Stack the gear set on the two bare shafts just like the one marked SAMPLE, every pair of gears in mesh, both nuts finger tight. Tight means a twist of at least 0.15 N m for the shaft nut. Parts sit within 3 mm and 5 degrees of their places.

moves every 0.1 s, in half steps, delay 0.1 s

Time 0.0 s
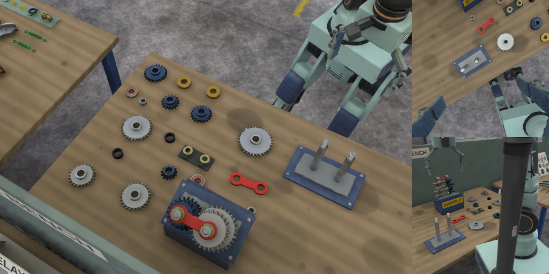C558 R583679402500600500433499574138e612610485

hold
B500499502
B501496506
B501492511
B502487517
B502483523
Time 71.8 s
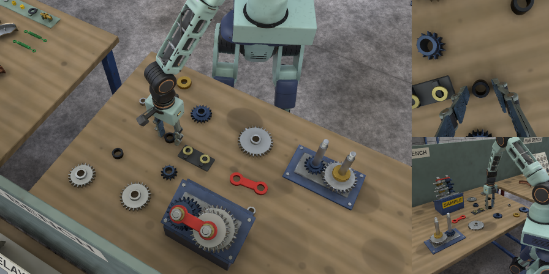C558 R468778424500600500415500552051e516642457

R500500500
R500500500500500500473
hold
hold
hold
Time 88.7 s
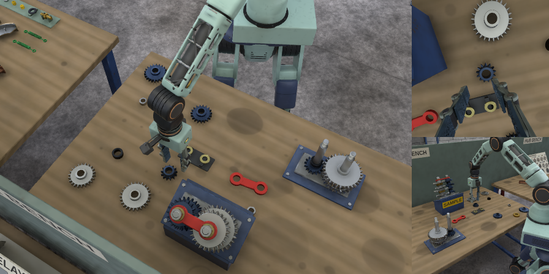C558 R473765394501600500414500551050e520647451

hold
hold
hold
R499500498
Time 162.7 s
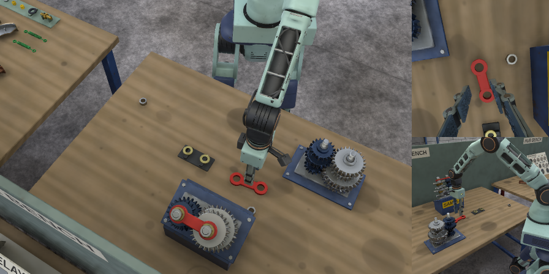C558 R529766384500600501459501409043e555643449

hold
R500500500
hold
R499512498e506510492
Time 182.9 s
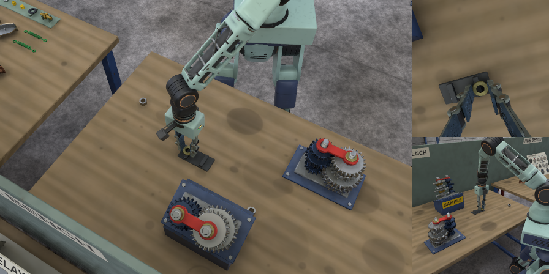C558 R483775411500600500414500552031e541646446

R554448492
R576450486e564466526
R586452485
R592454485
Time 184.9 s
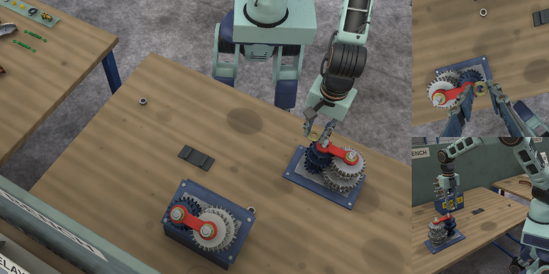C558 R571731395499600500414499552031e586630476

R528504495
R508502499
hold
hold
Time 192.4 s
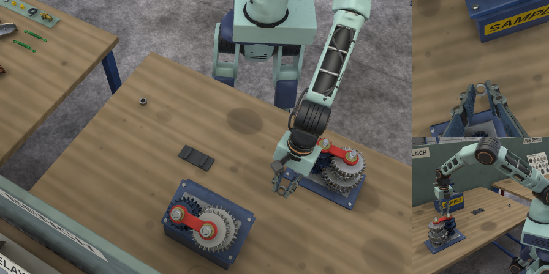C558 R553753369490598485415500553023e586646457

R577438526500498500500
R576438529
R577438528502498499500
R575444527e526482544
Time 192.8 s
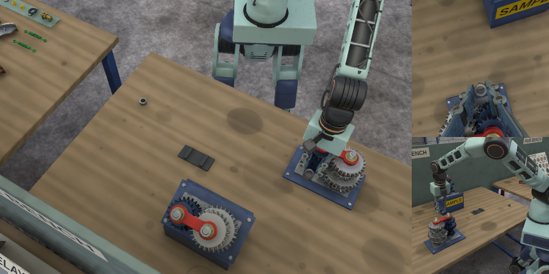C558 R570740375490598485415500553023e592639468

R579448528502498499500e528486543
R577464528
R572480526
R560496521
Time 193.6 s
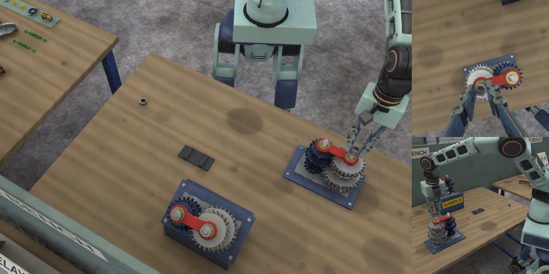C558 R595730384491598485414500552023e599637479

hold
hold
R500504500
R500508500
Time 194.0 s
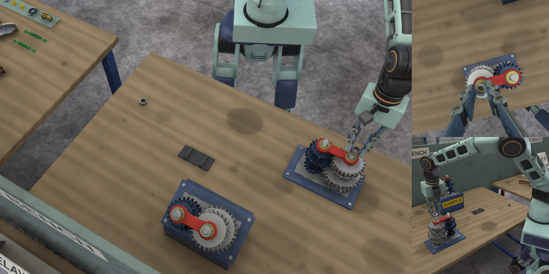C558 R595730384491598485414500552023e599637479

R500510500
R500510500
R499510498
R499510498
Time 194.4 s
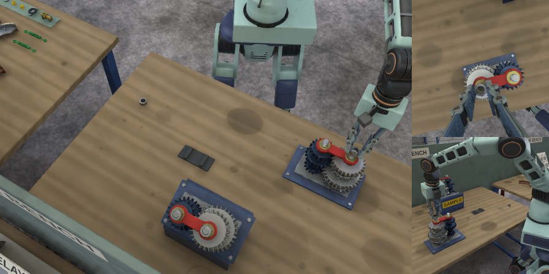C558 R595733384491599485414500552023e600637479

R500510500
R501510502
R501510502
R500510500
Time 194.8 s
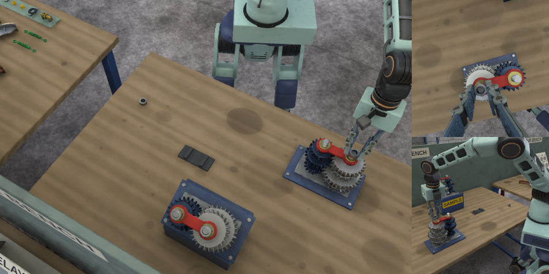C558 R595735384491598485414500552023e600638478

hold
R500500500
hold
hold
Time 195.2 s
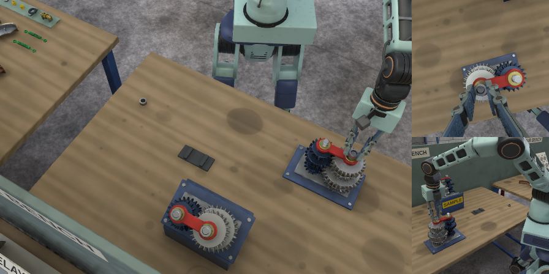C558 R595735384491598485414500552023e600638478

hold
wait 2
R500500500500502500500
R500500500500514500500
R500502500500528500500
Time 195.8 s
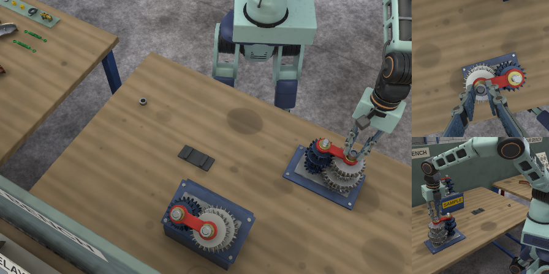C558 R595735384491598485415500553023e600638478

R502502499500534500500
R502502499500534500500
R502502499500534500500
R500502500500534500500
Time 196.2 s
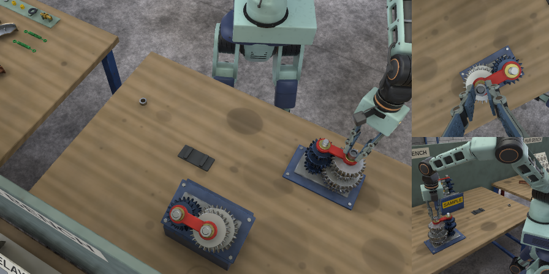C558 R595735384487598488434500575023e604642477

R500502500500534500500
R500502500502534499500
R502502499502534499500
R502502499501536502500
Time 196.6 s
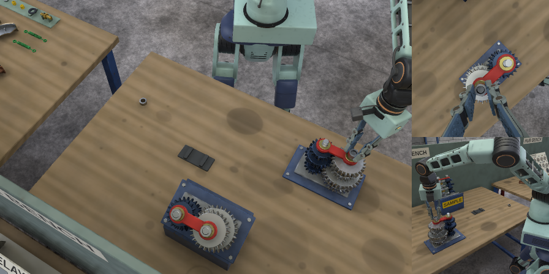C558 R595735384485599492455500589023e606646475

R502502499501534502500e514524491
R500502500500534500500
R500502500500534500500
R500502500500534500500
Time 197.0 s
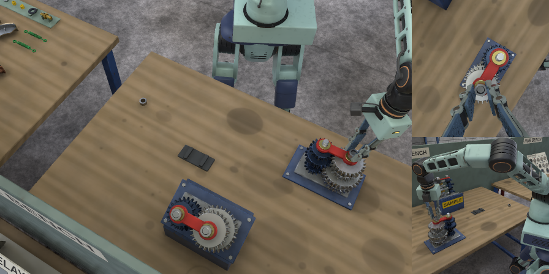C558 R595735384483598496477500597023e608649474

R500502500500534500500
R500502500500532500514
R500502500500518500500
R500502500500506500500
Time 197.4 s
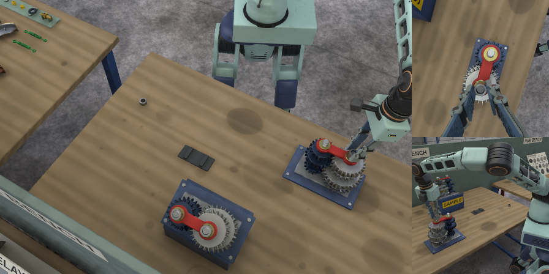C558 R595735384482598500501500600029e608652471

hold
R500500500499500498500
R499500498501500489500
R499500498500500481500
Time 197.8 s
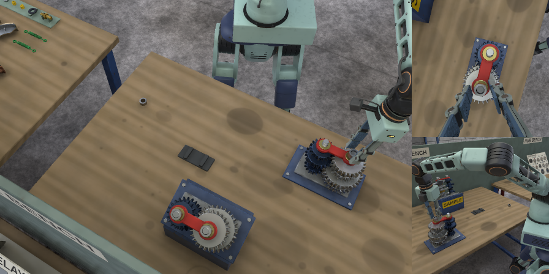C558 R595736384484599500502500600037e608652471

R497500499498500477500
R500500500499500479500e480480496
R500500500500500487500
hold
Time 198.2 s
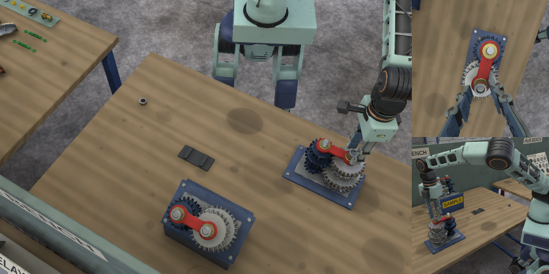C558 R595736384499600500502500600037e604648470

hold
R500500500500454500500
R500500500500410500500
R500500500500396500500e478482497
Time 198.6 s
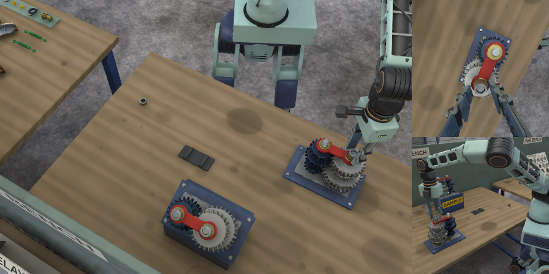C558 R595736384500600500479500598037e602646470

R500500500500394500500
R501500502500394500500
R500498500499396498500
R500498500499396498500e477484495
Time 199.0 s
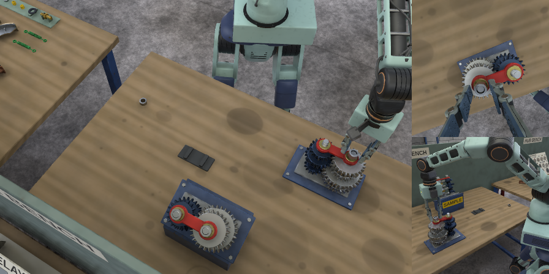C558 R595736384500600500415500552037e596642469

R499500498500396500500
R500500500498392501500
R500500500498392501500
R498500501500394500500e475490496
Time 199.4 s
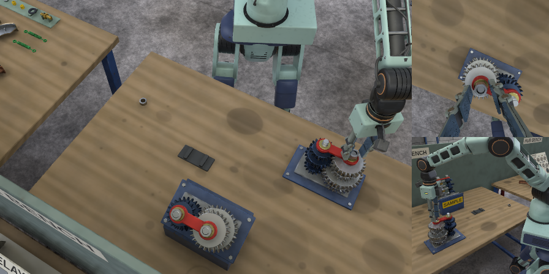C558 R595736384500600500403500475037e591638468

R500500500500394500500
R500500500500396500500
R500498500500396500500
R500498500500394500500e477492493
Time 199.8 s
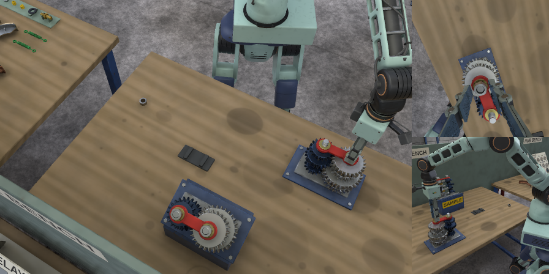C558 R595736384500600500450500413037e585636466

R500500500499392498500
R500500500499394498500
R498500501500394500500
R500500500500396500500e482496496
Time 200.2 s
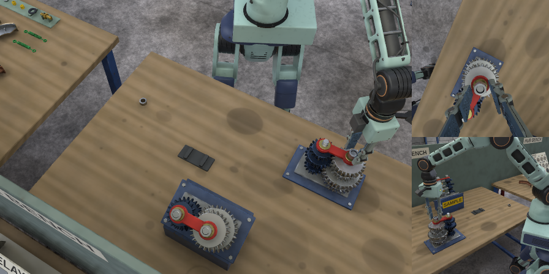C558 R595736384500600500538501408037e577634464

R502500499500394500500
R500500500498394501500
R498500501499394498500
R500498500499392498500
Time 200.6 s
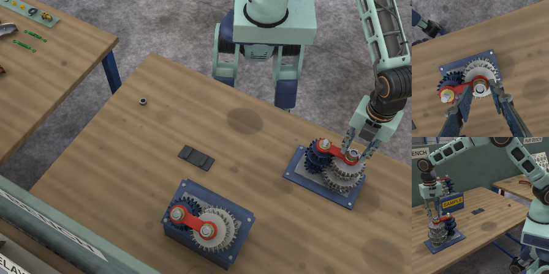C558 R595736384499600500589501454037e574633463

R499500498500398500500
R500500500500424500500
R501502502500446500500e459500487
R499502503500456500500e427506472
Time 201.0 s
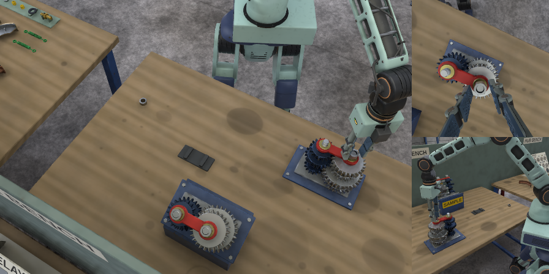C558 R595736384499600500597500523037e566633460

R498502501500458500500e408516462
R499498498499460498500e410526461
R501496497499476498500e443520475
hold
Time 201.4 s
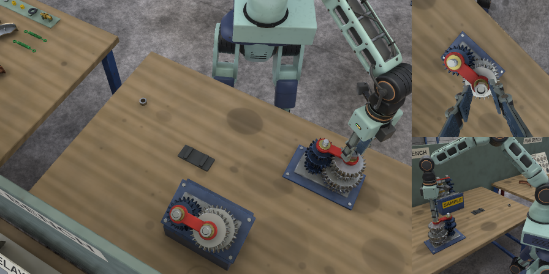C558 R595736384500600500588500547037e551636454

hold
R503500501500500500477
hold
hold
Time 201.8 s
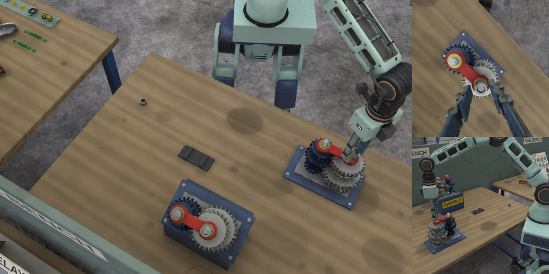C558 R595736384500600500588500548035e549637453

hold
hold
hold
R498500501500506500500
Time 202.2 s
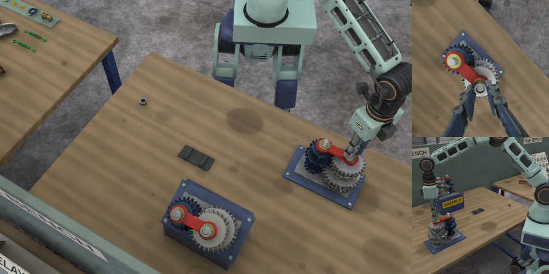C558 R595736384500600500588500548023e549637453

R498500501500544500500
R500500500500586500500
R500500500500604500500
R500500500500608500500
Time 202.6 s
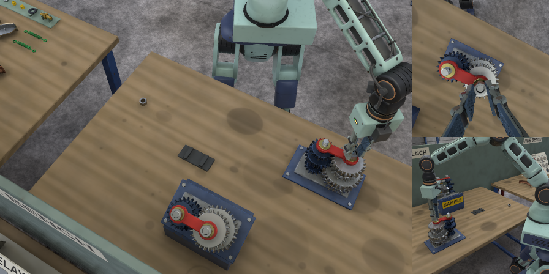C558 R595736384500600500600500498023e552635455

R500500500500606500500
R500500500500604500500
R500500500502606499500
R500500500502608499500
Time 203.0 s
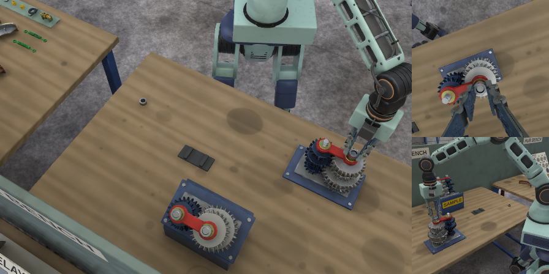C558 R595736384500600500574500433023e556634457

R500500500500604500500
R500500500500604500500
R500500500500608500500
R500500500500606500500
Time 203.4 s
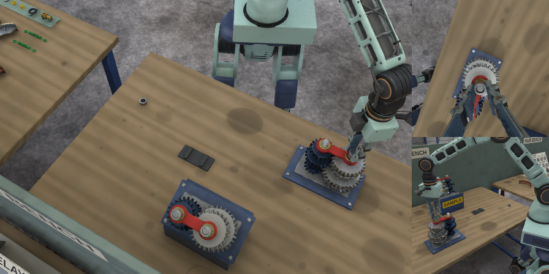C558 R595736384500600500494500400023e562633459

R500500500500606500500
R500502500500606500500
R500502500502608499500
R500502500502608499500
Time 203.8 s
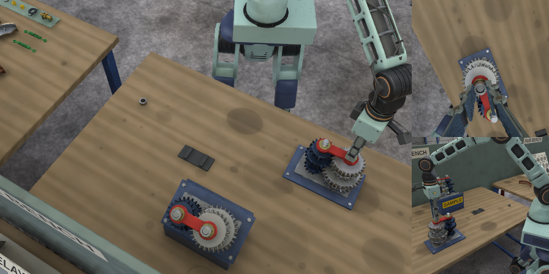C558 R595736384500600500423500436023e567633461

R500502500502604499500
R500502500502606499500
R500502500502604499500
R500502500502606499500
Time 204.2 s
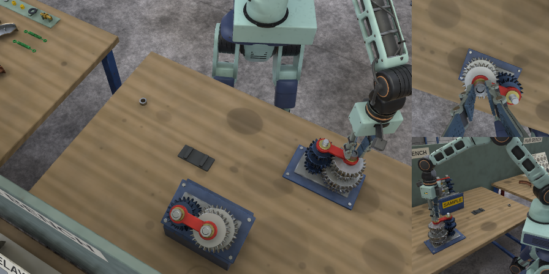C558 R595736384500600500400500510023e572633463

R500502500502608499500
R500502500500606500500
R500502500501606502500e532508508
R500502500502606499500
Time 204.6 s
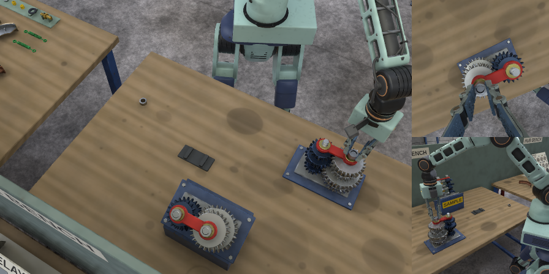C558 R595736384500600500439500579023e578634465

R500502500500606500500
R500502500501600502500
R500502500503560501500
R500502500500520500500
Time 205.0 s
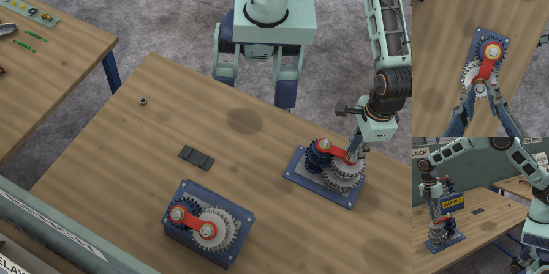C558 R595736384500600500501500600023e583635466

hold
hold
R500502500500500500515
R500502500500500500514
hold
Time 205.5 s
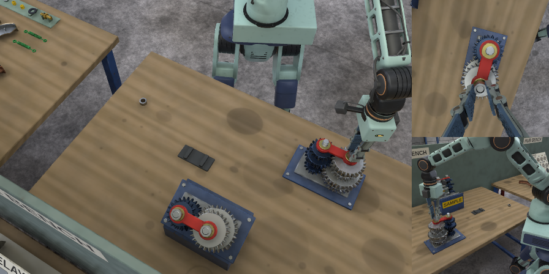C558 R595736384500600500503500600023e583635466

R500500500500498500500
R500498500500492500500
R499498498500454500500
R499498498500414500500
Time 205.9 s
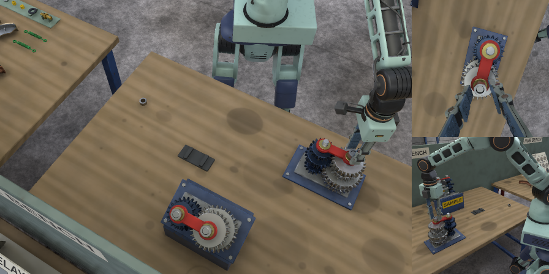C558 R595736384500600500495500600037e582635465

R500500500500398500500
R500500500500396500500
R500500500500394500500
R500500500499394498500
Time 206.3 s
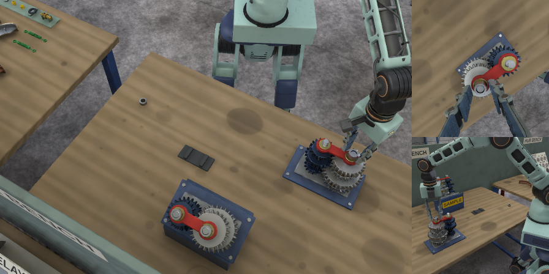C558 R595736384500600500427499568037e576634464

R500500500499396498500
R500500500500392500500
R500500500500394500500
R500500500500394500500
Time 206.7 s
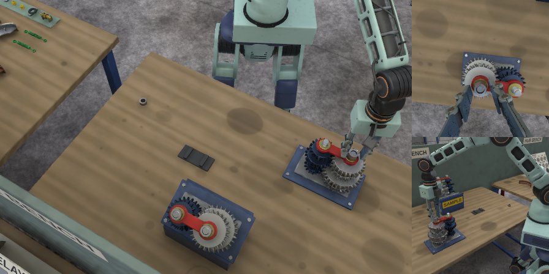C558 R595736384500600500400500505037e572633462

R500500500500396500500
R500500500500396500500
R500500500500396500500e483500495
R500500500500394500500
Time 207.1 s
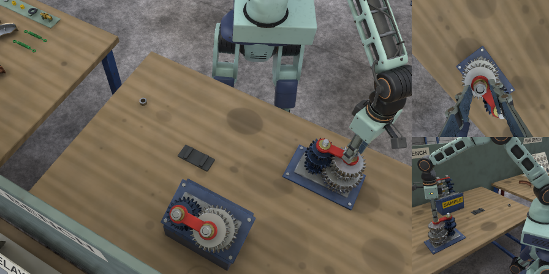C558 R595736384500600500434500425037e566633460

R500500500500392500500
R500500500499394498500
R500500500499394498500
R500500500500394500500
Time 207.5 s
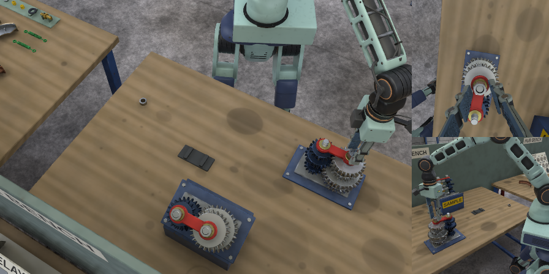C558 R595736384500600500499500400037e562633459

R500500500500394500500
R500500500500396500500
R500500500500394500500
R500500500500394500500
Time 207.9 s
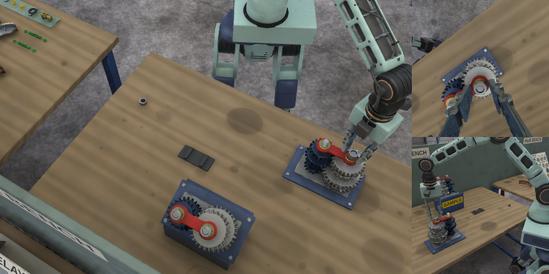C558 R595736384500600500578501438037e556635456

R500500500500394500500
R500500500499396498500
R500500500499396498500
R498500501500402500500
